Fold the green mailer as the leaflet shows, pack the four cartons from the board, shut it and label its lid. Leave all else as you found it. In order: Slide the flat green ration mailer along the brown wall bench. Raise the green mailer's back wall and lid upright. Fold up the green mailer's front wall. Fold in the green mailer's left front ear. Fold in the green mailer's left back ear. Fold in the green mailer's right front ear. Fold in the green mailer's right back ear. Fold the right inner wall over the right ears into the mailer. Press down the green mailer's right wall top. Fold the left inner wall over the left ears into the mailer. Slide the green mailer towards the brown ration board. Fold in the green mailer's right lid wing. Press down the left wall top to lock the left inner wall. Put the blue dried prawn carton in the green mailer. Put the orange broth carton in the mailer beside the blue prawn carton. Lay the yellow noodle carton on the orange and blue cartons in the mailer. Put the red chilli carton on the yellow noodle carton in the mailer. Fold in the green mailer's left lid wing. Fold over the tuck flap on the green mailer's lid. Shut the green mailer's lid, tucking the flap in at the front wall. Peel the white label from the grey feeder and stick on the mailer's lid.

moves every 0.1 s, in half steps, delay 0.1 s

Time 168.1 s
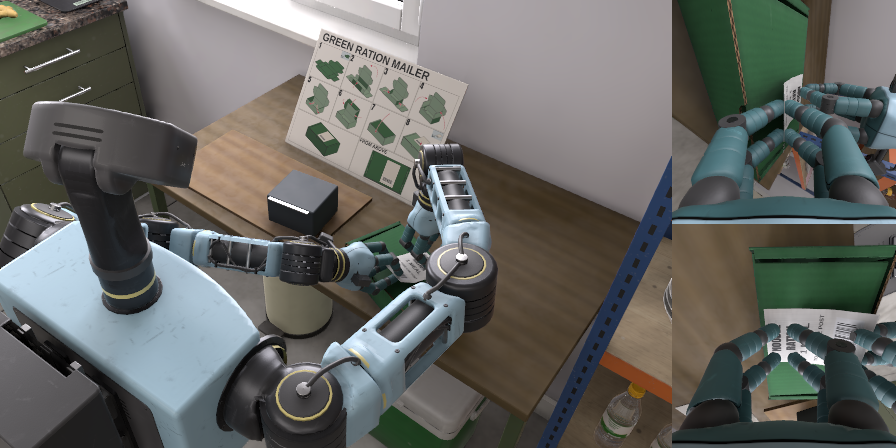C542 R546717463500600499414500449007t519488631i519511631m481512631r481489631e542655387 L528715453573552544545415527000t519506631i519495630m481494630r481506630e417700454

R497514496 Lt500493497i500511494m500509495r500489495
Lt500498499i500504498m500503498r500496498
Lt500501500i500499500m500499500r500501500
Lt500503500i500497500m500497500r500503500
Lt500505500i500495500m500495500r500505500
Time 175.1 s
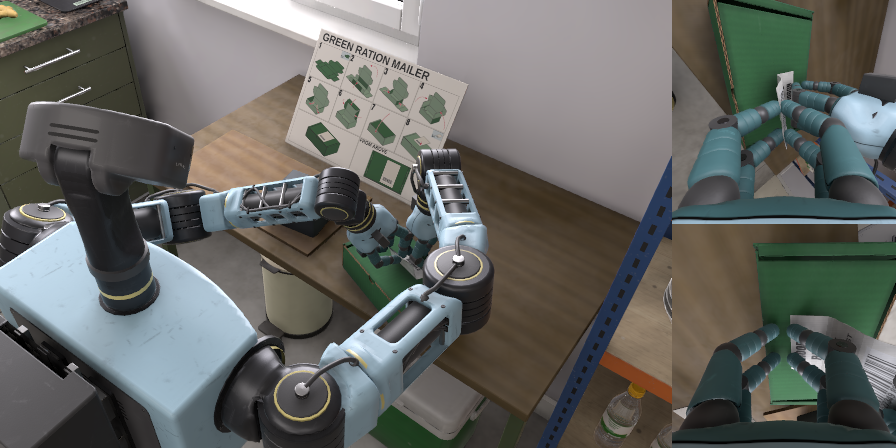C542 R546718463500600500414500449006t518488631i519510630m481511631r481489631e542655387 L529702453548583529572444542000t519503629i519490628m481495631r481507630e434685455

Ri500504502m500501500r500496501
R500510498499500504500i500505502m500502501
R500508498495502509500 L502498500500500498500
R502506500492500515500 L502494500
R502502500489500520500i500506502 L504492501499500496500
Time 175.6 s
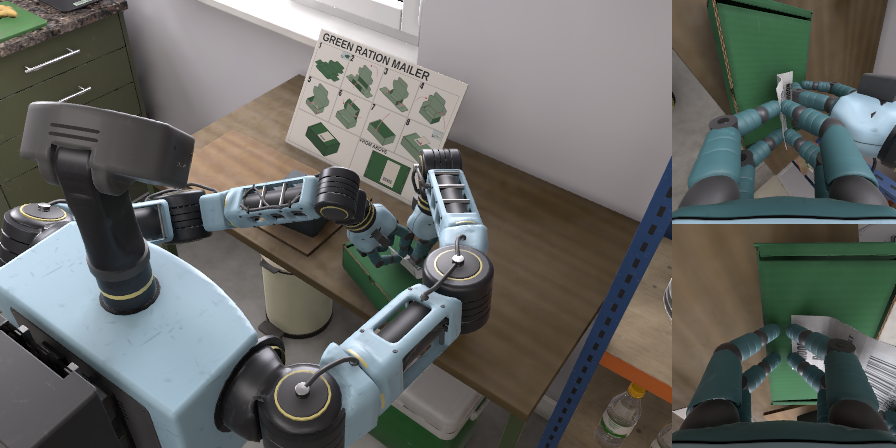C542 R546718463498600499414498450006t518488631i519510630m481511631r481489631e541656388 L529702453548583529571444542000t519503629i519490628m481495631r481507630e434685455

R500502498489500520500i500505502 L504490501
Ri500505502m500500499 L504490501501502496500
L504488501i500507497r500485492
Ri500502501 L506486501
Ri500501500 L507484503500500498500
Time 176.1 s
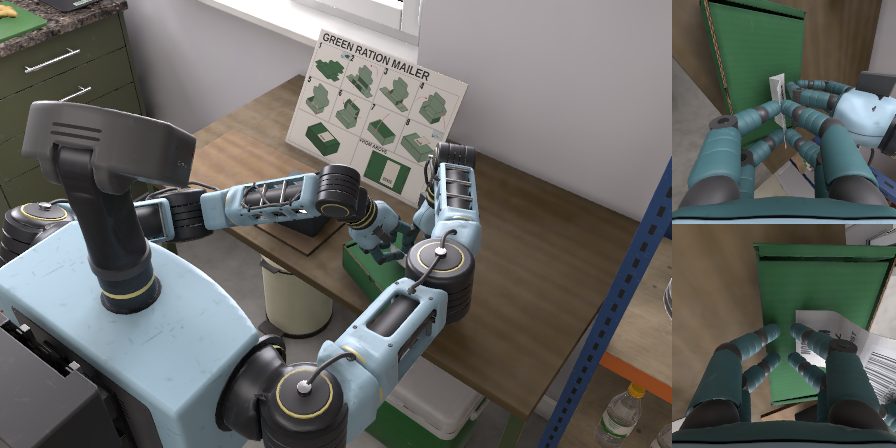C542 R547717463489599493414487450010t518488631i519515632m481512631r481488631e536657392 L530700454550582529571442541000t519503629i519490628m481495630r481507630e435684456

Ri500499500 L507484503
L507486503502500498500
Ri500498499 L502490502502500498500t499498499i500503499m500511494r500489494
Ri500497499 Lt499499500i501502500r501489495
Rr500498502 L498498500i501502499m501511495
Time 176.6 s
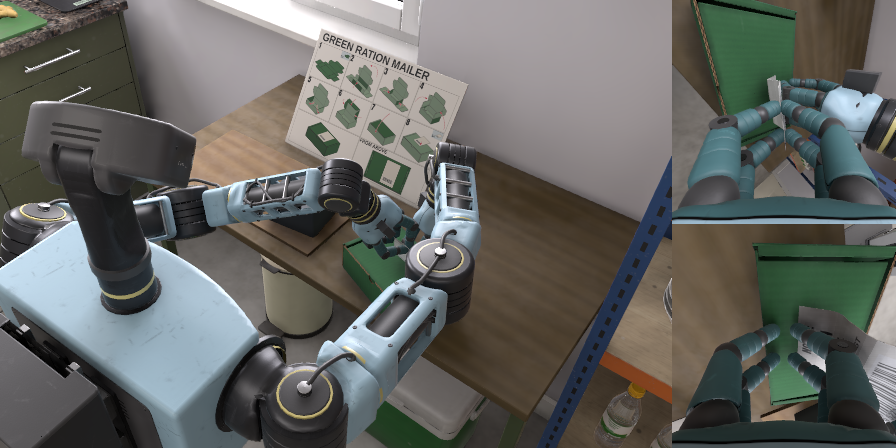C542 R547717463489599493414487450009t518488631i519514632m481512631r481488631e536657392 L532697455551581530570441541000t519503630i519490628m481495630r481507630e435683456

hold
Lt500498499m500510495
R497502496
R497472496500500502500 L496498499
R498434498502500502500t500502500i500498500m500498501r500500501 L493496497502500498500i500503499
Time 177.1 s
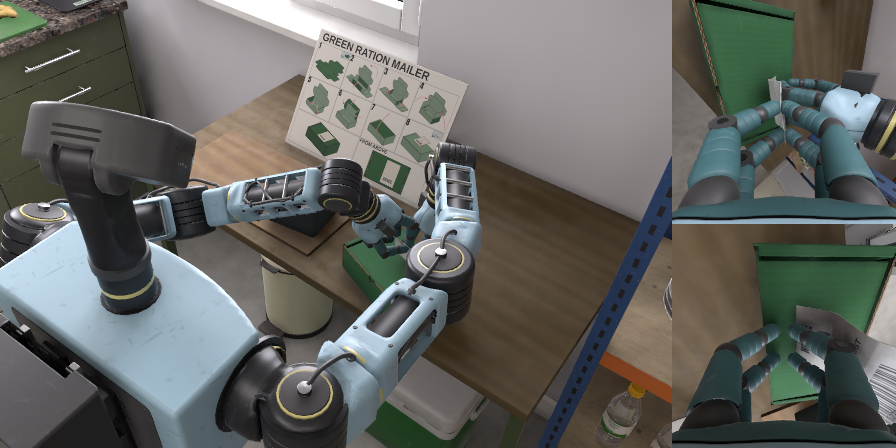C542 R547717463488599493414487450007t518488631i519512631m481512631r481488632e537657392 L532697455551581530570441541000t518503630i519489628m481495630r481507630e435683456

R495402497511500502500t500504499i500494498m500497499r500506498 L491494495503500493500
R487388492520502501500t500507498i500489496m500492497r500512495 L489496492505500491500
R479386485529502504500t500501500i500499500m500499500r500502499 L489502492511500480500
R475388482535502505500t500498501i500503501 L489512492517500469500i500504498
R473390480539502504500 L489522494527500453500
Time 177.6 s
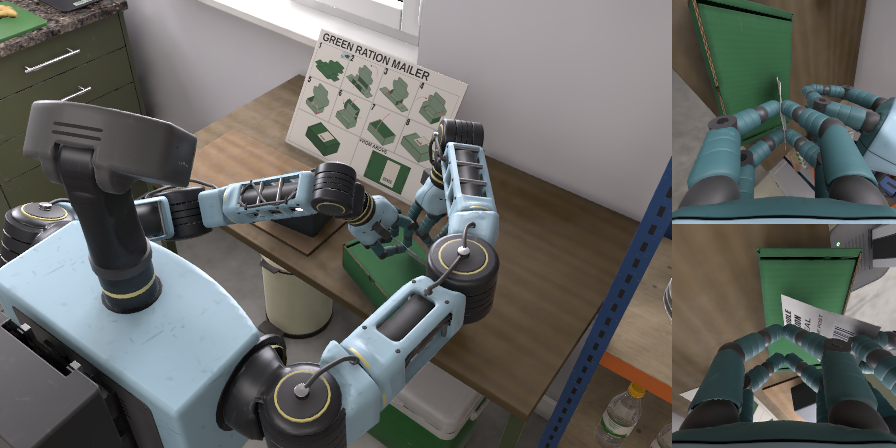C542 R545698463487599505414491450000t518492631i519507630m481508630r481493630e546648382 L530697454556576533565435538000t518503630i519489628m481495630r481507630e431686457

R471392482539504504500t500499500 L489530494533500440500m500511494r500488494
R475418486531502503500 L489534492538500431500t500497499i500506498m500513494r500487493
L488536488539500429500t500496498i500507497m500514493r500485492
R491480497509500503500 L488538488539502427500t500495498i500508497r500484492
L490538487539502429500m500515492
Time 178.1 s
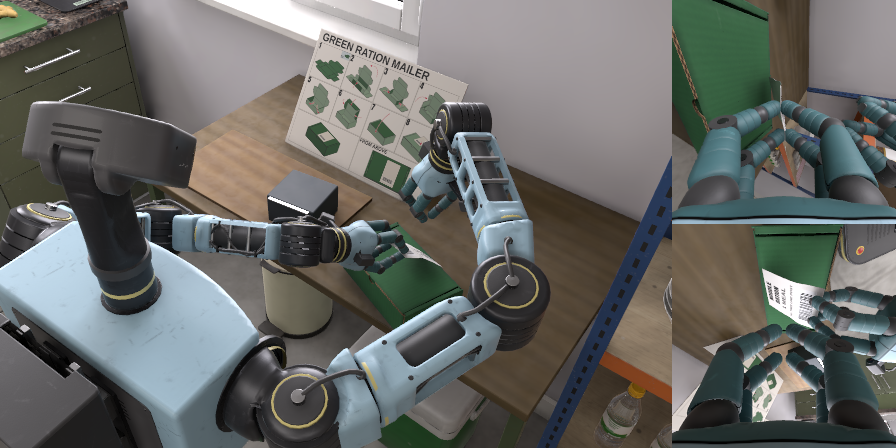C542 R541681460485595526413500450003t518490631i519510631m481510631r481490631e553644371 L529702454580536548531407519000t518503630i519490628m481495630r481507630e415700456

L492530487530504447500
L492520489519504469500
L495508493
Lt500498499i500503499m500511495r500488494
Lt500499499m500510495r500489494
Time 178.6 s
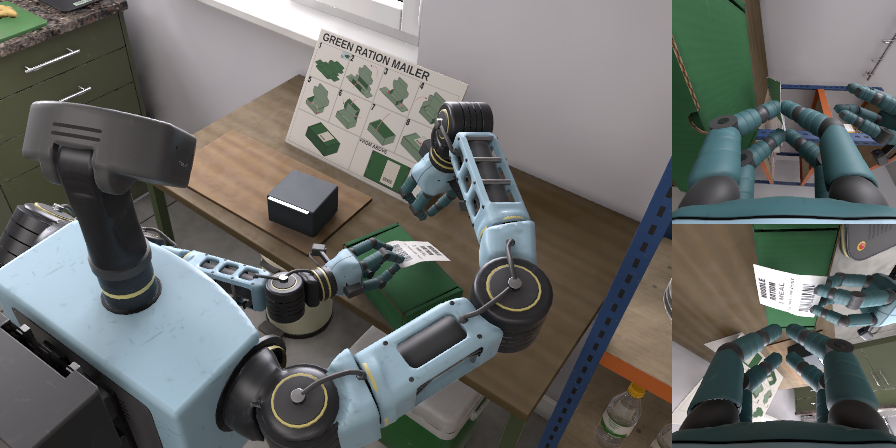C542 R541681461484595527413500450003t518490631i519510631m481510631r481490631e553644370 L528706452587504550503400503000t518503630i519490628m481495630r481507630e409706451

hold
R500510498496500499500t500498500i500502500m500502500r500498500 L498502498502498502500
R505536495487500492500 L495506497507498507500
R511562492476502488500e483504533 L493510495512498512500
R513578490471502484500 L493514495515498518500
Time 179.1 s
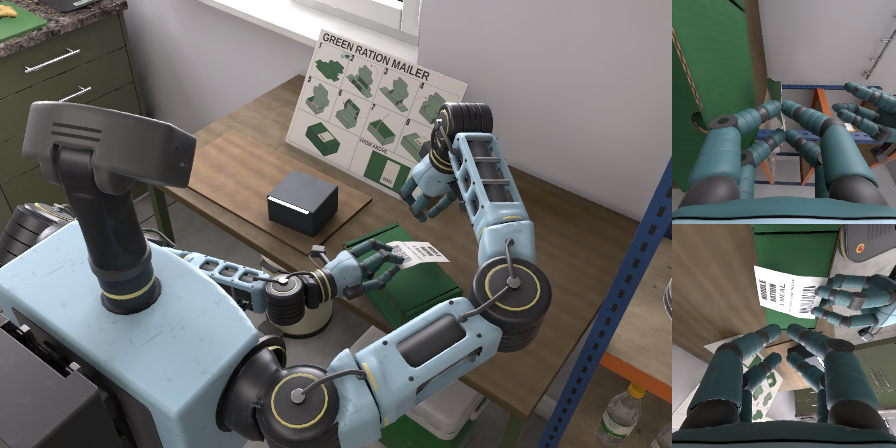C542 R542684460486596523413500450006t518489631i519511631m481511631r481489631e552644373 L528707452586504551505400500000t518503630i519490628m481495630r481507630e409706451

R515584490469502483500 L491516495515496518500
R514586488469502481500 L491516493517496520500
R511576490471502482500 L493514493515496516500
R507550493 L495508495510498511500
hold
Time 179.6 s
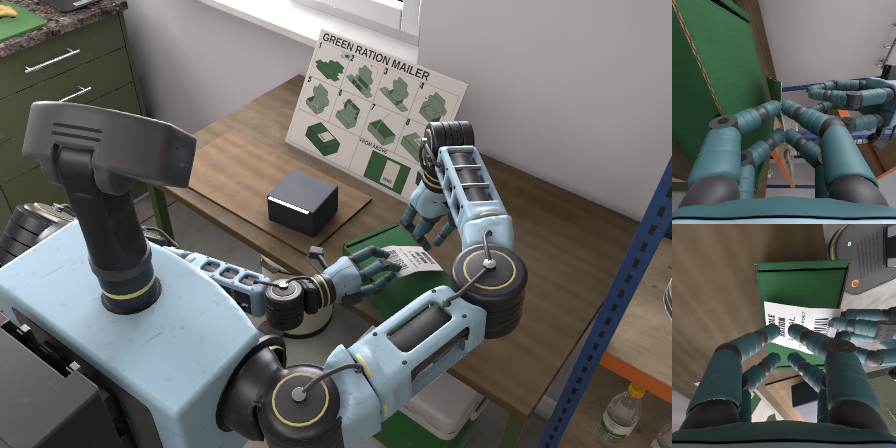C542 R545701458498600502413500451007t518489631i519512631m481511631r481488631e547647380 L527710451584509553517402490000t518503630i519490628m481495630r481507630e410705451

hold
hold
hold
R496510503 L496504499497500509500
R495524507 L496510499492500515500
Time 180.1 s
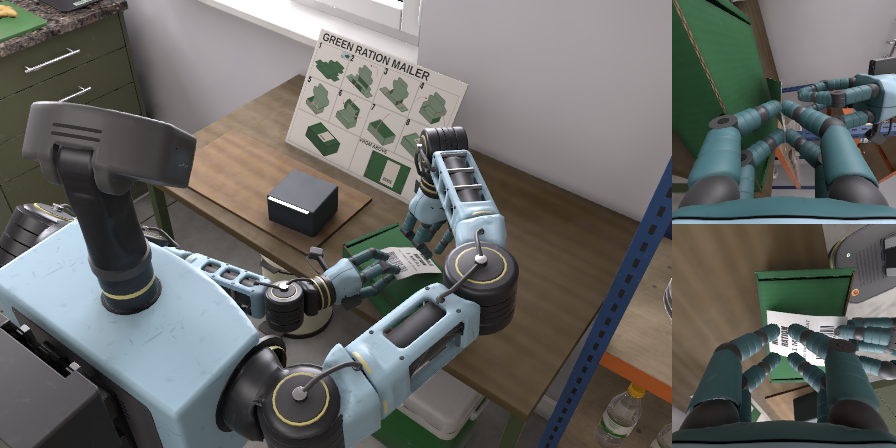C542 R545703458500600500413500451007t518489631i519512631m481511631r481488631e547648381 L527711451584510554519402489000t518503630i519490628m481495630r481507630e410705451

R494534511 L496512499486500527500i500504498
R494536511 L496512499479500536500
R494536511 L496510499471500549500t501497499r500488494
R492538511 L498510498465500558500i500506497m500512494r500486493
R495542507 L497506496471500547500t500495498i500507497m500513493r500485492
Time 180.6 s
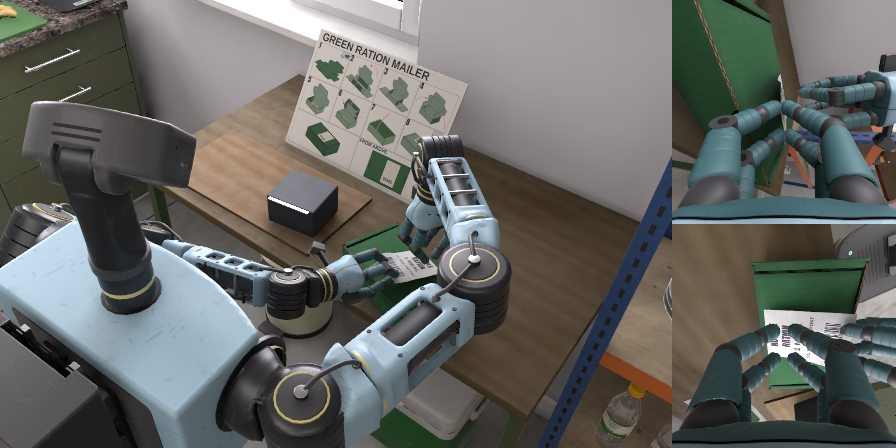C542 R544710460500600500413500451007t518489631i519512631m481511631r481488631e545651384 L526714451578536551541409502000t519503630i519490628m481495630r481507630e415701454

R496544503 Li500508497m500514493r500484492
R498538498 L497500494
R496526499500500500500 Lt500498499i500503498m500510495r500489494
R496518499
R498514498
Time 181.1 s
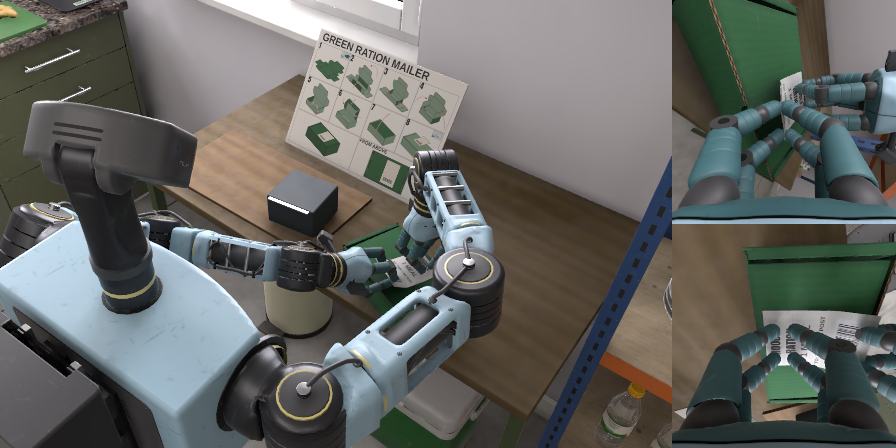C542 R544718461500600500413500452007t518489631i519512631m481511631r481489631e544655385 L526715450571553546555417511000t519503630i519490628m481495630r481507630e418699455

hold
Li500504499r500489495
Rt500499501
R498510498498500500500
hold
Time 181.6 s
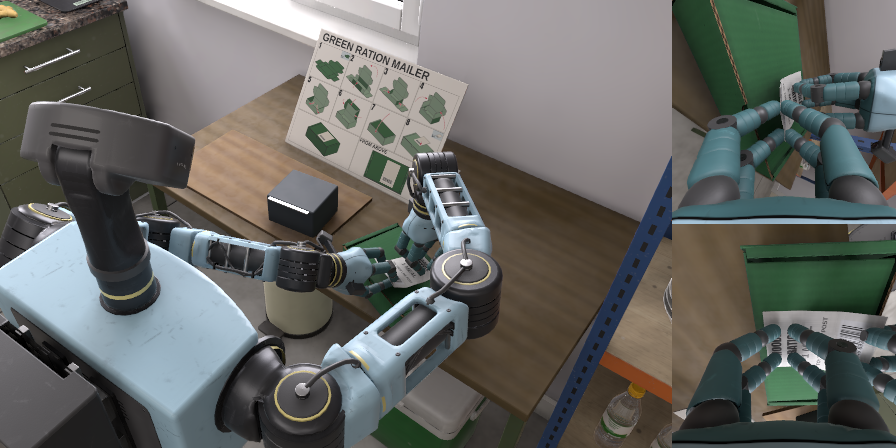C542 R544718461500600500413500452007t518489630i519512631m481511631r481489630e544655385 L526715450571553546555417511000t519503630i519490628m481495630r481507630e418699455

Rr500498501
hold
Rt500498501r500498502 L500498500498500500500t500499500i500502499m500505498r500494498
Rr500497502 L500496502492498501500t500499500i500499500m500499500r500499500
Rt500498502 L500494502486496502500t500502500i500498500m500498500r500502500
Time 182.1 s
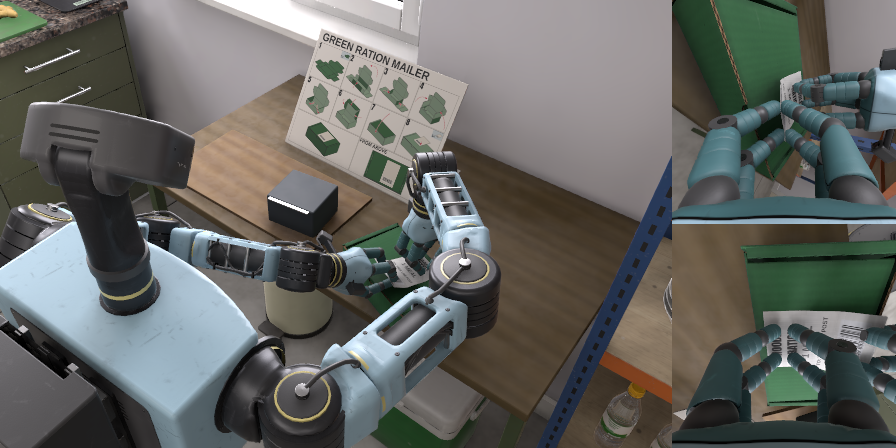C542 R544718461501600500413500452006t518489630i519512631m481511631r481490630e544655385 L526715450571553546555417511000t519503630i519490628m481495630r481508630e418699455

Rt500497502 L500492502485494504500t500504500i500496500m500496500r500504500
L500492502483494505500t500511500i500491501m500490500r500508500
Rr500497502 L501492504483494505500t500511501i500491502m500489500
L503494506477492520500i500495502m500489500e529490493
Rr500496502 L507498507465492546500i500501502m500492500
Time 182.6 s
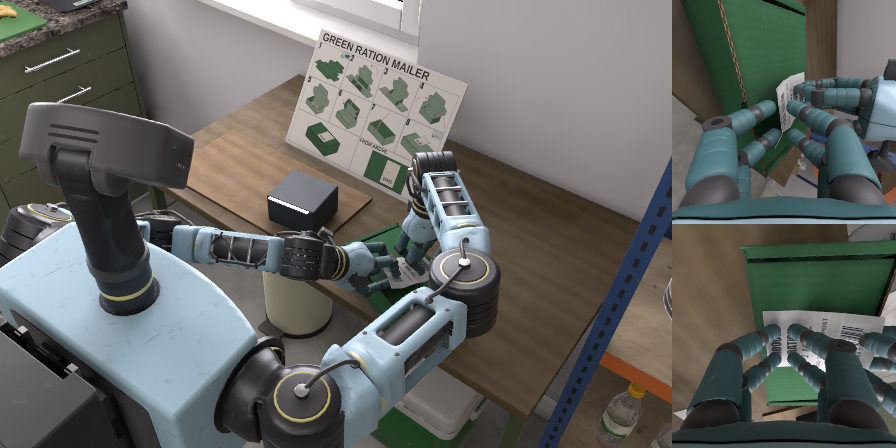C542 R544718461501600500413501452007t518489631i519512631m481511631r481490631e544655385 L526714451567561542557421523016t519514631i519481629m481485631r481514630e421698454

L509502507453492572500i500504501r500501501
Rt501496501 L511504506447492587500i500503501
L506500499452496578500
L499496492466498554500m500499500
Rr500494502 L495498493480500529500r500502500
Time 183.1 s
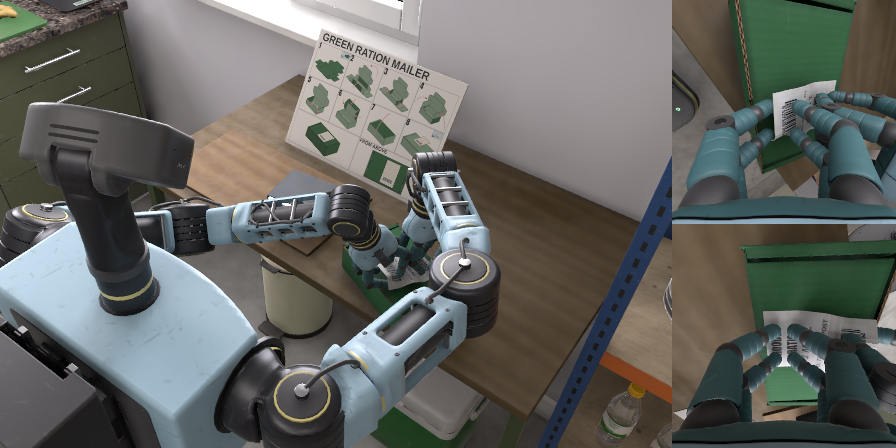C542 R544718461501600500413500451004t519490630i519510631m481511631r481491630e544655385 L527715452528594520582466546015t519515631i519484631m481482630r481514631e441685450

L493500495t500501500m500497501r500503500
Rt500494503r500492503 Lm500500501
Ri500502501m500502501 Lt500502500m500502500
Ri500502501r500493503 Lm500503500r500503500
R498512498i500503501
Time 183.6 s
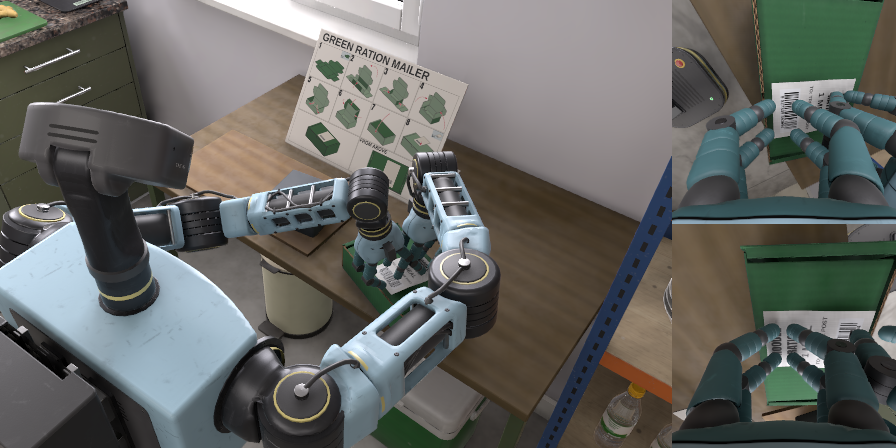C542 R544718461500600500413500451006t519488631i519511631m481511631r481489631e544655385 L526714451520597514585476547016t519516631i519484631m481482631r481515631e442684449

R498510498 L498500502
R498504498i500502500 L477484496
R498496498r500493502 L452468489t500508501i500493500m500494501r500509501e470500531
R500486498t499496501 L435460500502500500500t500518500i500482500m500482500r500520500e455488552
R497480496t499497501i500499500m500499500 L432462519502500498500t500519500i500480500m500480500r500519500e445474563
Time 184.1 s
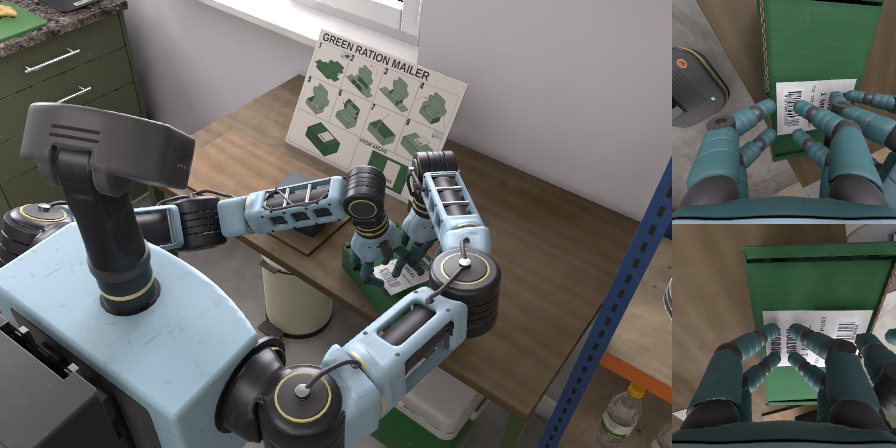C542 R544717461500600499413500451010t519487632i519513631m481512632r481487632e544654385 L522711449520597514585476547023t519520631i519481631m481481631r481520631e439684453

R480480489502500498500t500500499r500499500 L437472548e439470564
R462484478t500503499r500504499 L443480574501500496500e434476559
R451492471503500495500t500503499 L448484591501500494500
R449496470503500495500t500503499r500504498 L451488599501500494500r500501500
R460508476r500503499 L453488601501500494500
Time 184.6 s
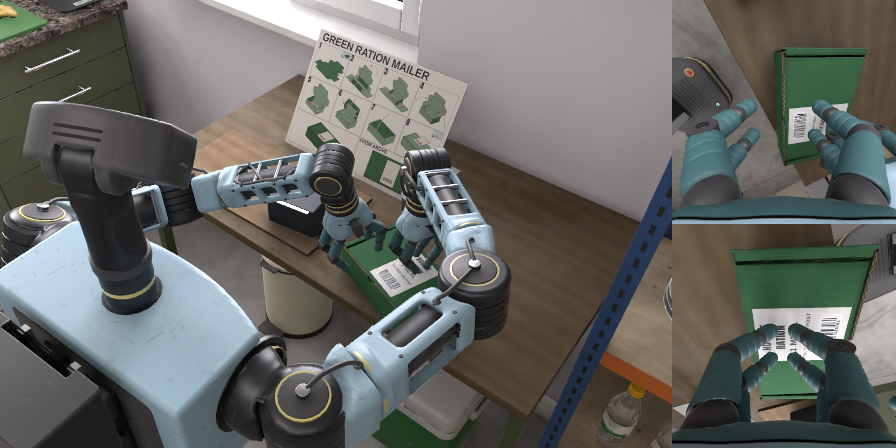C542 R539715458502600501413502451009t518487632i519512631m481511631r481486632e547652381 L510706462523596515584473547057t519537631i519464631m481464631r481537631e425680464

R473520484 L455488602501500494500
R487528492 L455488600503502493500
R493530495 L455488602503502493500
R497520496 L453490601503500491500
R500510498 L456490596
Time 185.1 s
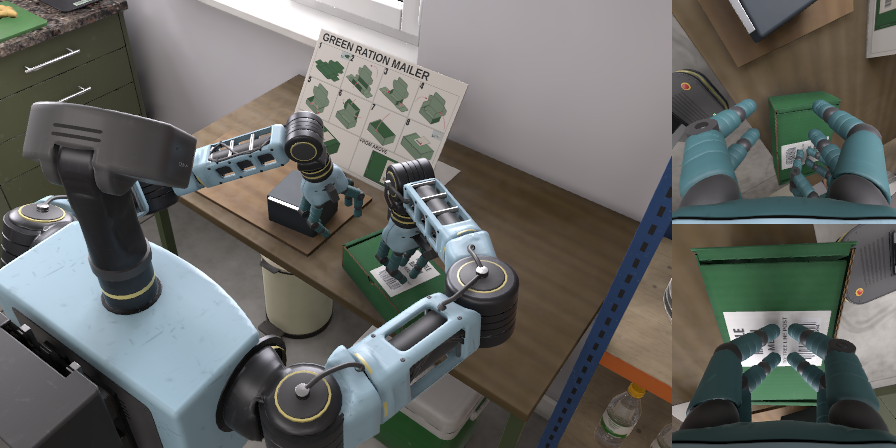C542 R535718456503600502413503451007t518489631i519512631m481511631r481488631e548653380 L501704482527595516583469546058t519537631i519463631m481463631r481537631e413678469

R500496498m500501500 L468494570501500496500
R497482496
R477478483m500502500
R459480470m500501500
R457498468
